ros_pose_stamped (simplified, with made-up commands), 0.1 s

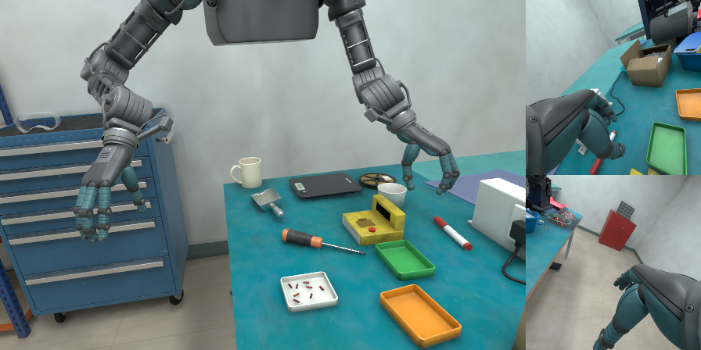R 402 -493 928, 13 2 -99, 77 -63 9, 96, tips 15 -12 123, 21 106 124, 4 106 125, -13 107 122. L 543 115 907, 10 -6 -99, -87 -50 -6, 42, tips 15 -19 124, 21 -75 125, 4 -76 125, -12 -76 122. Base. Camera 984 -450 1196, -86 36 -35, 41 91 -6
right_pose: {position: {x: 0.4015, y: -0.4935, z: 0.9284}, orientation: {x: 0.900, y: 0.432, z: 0.062, w: 0.021}}
right_gripper: {position: 0.0960}
right_thumb: {thumb_x: 0.0149, thumb_y: -0.0120, thumb_z: 0.1231}
right_index: {index_x: 0.0211, index_y: 0.1056, index_z: 0.1242}
right_middle: {middle_x: 0.0039, middle_y: 0.1063, middle_z: 0.1253}
right_ring: {ring_x: -0.0126, ring_y: 0.1067, ring_z: 0.1216}
left_pose: {position: {x: 0.5427, y: 0.1145, z: 0.9068}, orientation: {x: 0.863, y: -0.501, z: 0.059, w: 0.002}}
left_gripper: {position: 0.0422}
left_thumb: {thumb_x: 0.0152, thumb_y: -0.0186, thumb_z: 0.1242}
left_index: {index_x: 0.0209, index_y: -0.0752, index_z: 0.1252}
left_middle: {middle_x: 0.0041, middle_y: -0.0765, middle_z: 0.1251}
left_ring: {ring_x: -0.0124, ring_y: -0.0756, ring_z: 0.1217}
base: {forward: 0.0000, left: 0.0000, turn_left: 0.000}

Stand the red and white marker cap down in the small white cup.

right_pose: {position: {x: 0.4011, y: -0.4938, z: 0.9280}, orientation: {x: 0.900, y: 0.432, z: 0.061, w: 0.021}}
left_pose: {position: {x: 0.5529, y: 0.1532, z: 0.8877}, orientation: {x: 0.922, y: -0.382, z: 0.069, w: -0.001}}
left_gripper: {position: 0.0356}
left_thumb: {thumb_x: 0.0157, thumb_y: -0.0266, thumb_z: 0.1232}
left_index: {index_x: 0.0210, index_y: -0.0714, index_z: 0.1246}
left_middle: {middle_x: 0.0041, middle_y: -0.0747, middle_z: 0.1245}
left_ring: {ring_x: -0.0125, ring_y: -0.0751, ring_z: 0.1217}
base: {forward: -0.0001, left: -0.0001, turn_left: 0.000}
